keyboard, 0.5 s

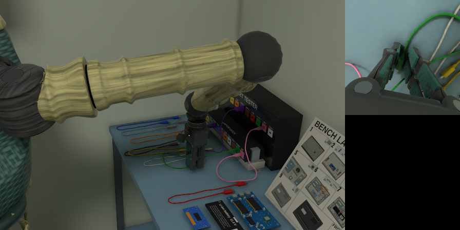R 92 841 1297, -1 100 0, -41 0 91, 20. Base. Camera 862, 1 45 89, 100 -2 0

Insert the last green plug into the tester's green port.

> x20
